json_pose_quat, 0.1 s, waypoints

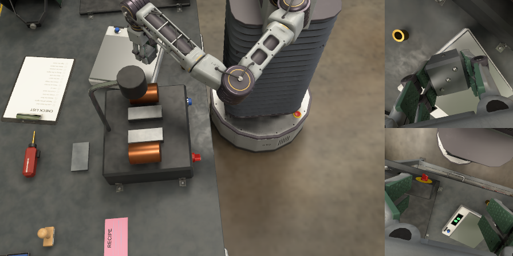R 297 -72 1275, 0 0 -100, 0 100 0, 112. L 564 271 1038, -1 0 -100, 62 78 -1, 50. Camera 425 1177 2134, 0 -47 -89, -100 8 -4
{"right": {"position": [0.297, -0.072, 1.275], "rotation": [0.001, 0.000, -1.000, 0.002], "gripper": 0.112}, "left": {"position": [0.564, 0.271, 1.038], "rotation": [0.002, -0.330, -0.944, 0.003], "gripper": 0.050}}

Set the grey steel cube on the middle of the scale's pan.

{"right": {"rotation": [0.001, 0.000, -1.000, 0.000]}, "left": {"position": [0.608, 0.241, 1.031], "rotation": [-0.003, -0.305, -0.952, 0.002], "gripper": 0.040}}
